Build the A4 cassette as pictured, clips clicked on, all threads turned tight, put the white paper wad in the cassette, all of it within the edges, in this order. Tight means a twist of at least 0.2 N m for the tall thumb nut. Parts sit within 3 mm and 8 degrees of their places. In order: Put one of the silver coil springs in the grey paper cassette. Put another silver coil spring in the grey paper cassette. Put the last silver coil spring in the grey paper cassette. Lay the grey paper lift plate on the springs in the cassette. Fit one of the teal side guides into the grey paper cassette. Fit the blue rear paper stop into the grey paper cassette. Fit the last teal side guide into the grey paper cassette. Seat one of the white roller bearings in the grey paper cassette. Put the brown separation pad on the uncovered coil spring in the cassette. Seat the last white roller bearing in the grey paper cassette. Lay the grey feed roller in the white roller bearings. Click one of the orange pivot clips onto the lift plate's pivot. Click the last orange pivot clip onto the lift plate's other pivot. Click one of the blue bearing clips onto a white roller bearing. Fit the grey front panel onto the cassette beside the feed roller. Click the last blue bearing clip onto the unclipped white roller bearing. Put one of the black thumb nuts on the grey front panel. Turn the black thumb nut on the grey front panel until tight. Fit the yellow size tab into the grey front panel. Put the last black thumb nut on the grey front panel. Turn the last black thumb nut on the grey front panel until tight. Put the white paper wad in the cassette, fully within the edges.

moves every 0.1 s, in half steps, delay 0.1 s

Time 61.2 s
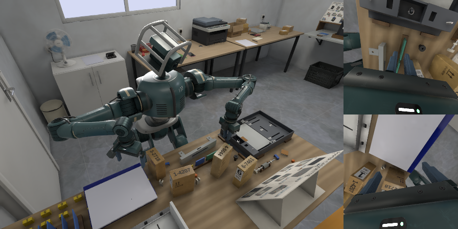C538 R450675387500600500405500532110e377636400 L572699447500600501551501414018e612641512

L499536487
L500520496
L499510498
hold
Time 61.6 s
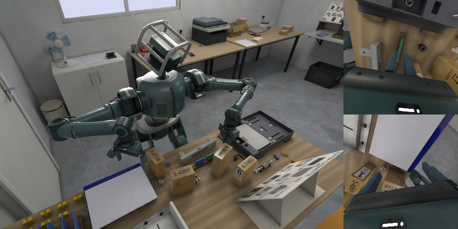C538 R450675387500600500405500532110e377636400 L572705444500600500552501414018e612645507

hold
L500500500500502500500
hold
hold
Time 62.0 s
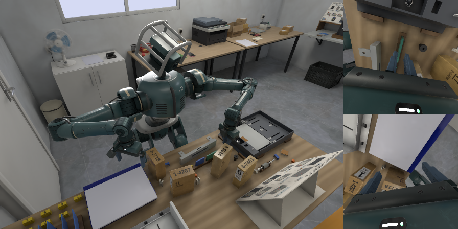C538 R450675387500600500405500532110e377636400 L572706444500600500551500414018e612645507

L498512501
L497526504
L497534504
L498534501
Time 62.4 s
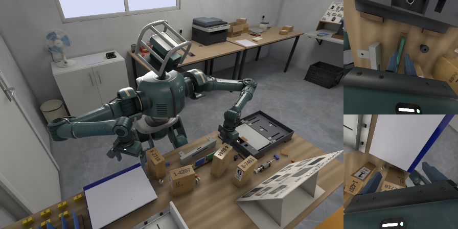C538 R450675387500600500405500532110e377636400 L571709445500600501551501414018e612646507

L498532501
L500528500
L500516500
hold
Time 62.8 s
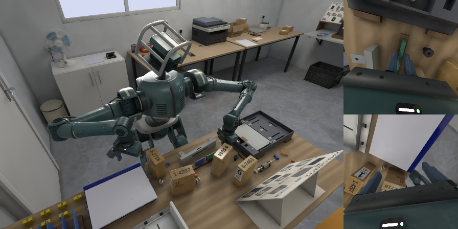C538 R450675387500600500405500532110e377636400 L571715445500600501551501414018e612648507

hold
L500500500501500502482
hold
hold
hold
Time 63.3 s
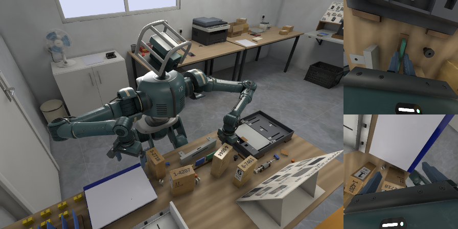C538 R450675387500600500405500532110e377636400 L571716445499600501551501414009e611649507

hold
hold
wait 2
L500484500
L502464503
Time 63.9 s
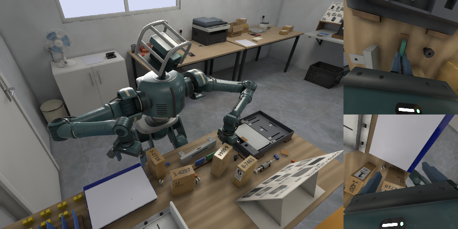C538 R450675387500600500405500532110e377636400 L571716445499600501551501414005e611649507

L517444518
L533436539
L559436565
L579442589
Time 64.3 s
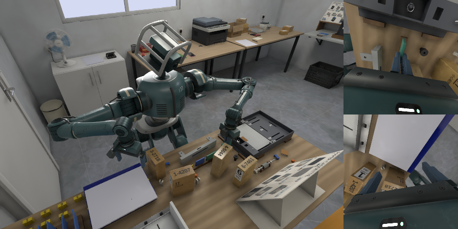C538 R450675387500600500405500532110e377636400 L575705448499600501551501414005e612645514

L594454603500500500500
L596464607
L597478608
L600490609e438498610
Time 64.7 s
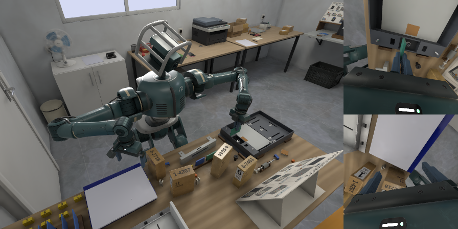C538 R450675387500600500405500532110e377636400 L593695468499600500551500414005e605641543

L600500609e437502592
L600508609e441504574
L599518607e450500558
L598530606e460500543
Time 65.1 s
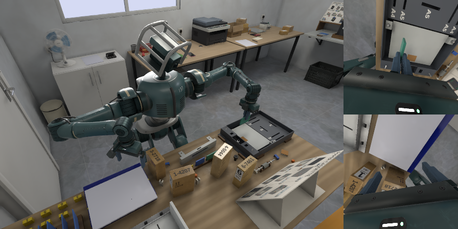C538 R450675387500600500405500532110e377636400 L616695493499600499551500414005e588641565

L594538603e472500527
L587544594e484500516
L562542566e495500507
L538538539
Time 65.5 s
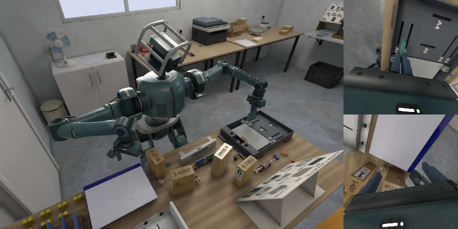C538 R450675387500600500405500532110e377636400 L633702512499600499551500414005e584641569

L518526515
L507514505
hold
hold
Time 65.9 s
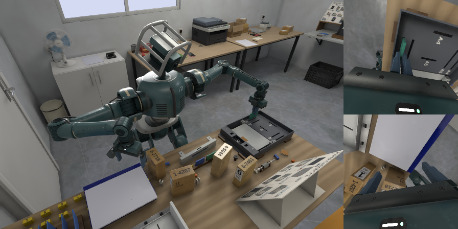C538 R450675387500600500405500532110e377636400 L638707517500600500551500414005e584641569

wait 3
L499502498
L499506498
L498510497
L498512497497500499500
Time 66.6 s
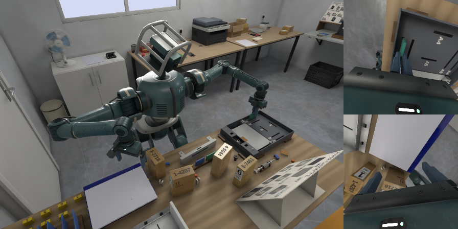C538 R450675387500600500405500532110e377636400 L638708517500600500551500414005e584641569

L499512498
L500512500
L500512500
L500512500
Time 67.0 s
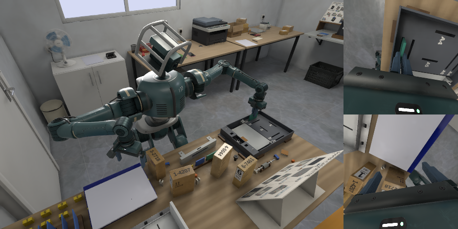C538 R450675387500600500405500532110e377636400 L637710517500600499551499414005e584641569

L501512497
L501512497
L501510497
L502510499
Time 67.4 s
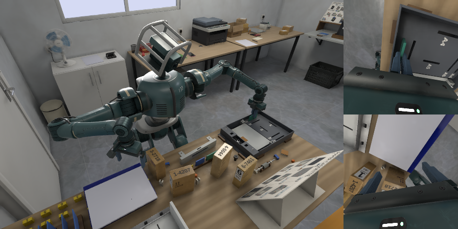C538 R450675387500600500405500532110e377636400 L637713517500600499551499414005e585641568

L502512499
L499512498
L500500500
hold
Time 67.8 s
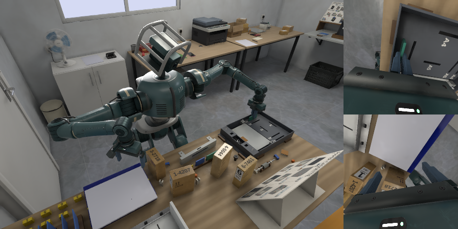C538 R449675387500600500405500532110e377635400 L637714517501600499551499414005e585641568

hold
hold
hold
hold
L499500498500500500510
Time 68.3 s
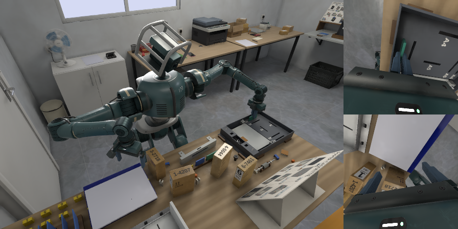C538 R450675387500600500405500532110e377636400 L637714517500600499551499414005e585641568

L499500498500500500508
hold
hold
L500494500
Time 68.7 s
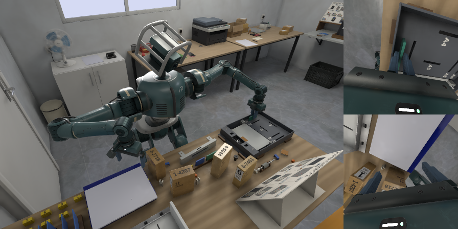C538 R450675387500600500405500532110e377636400 L637714516500600499551499414013e585640568

L501476502
L493458495
L474446478
L450450455
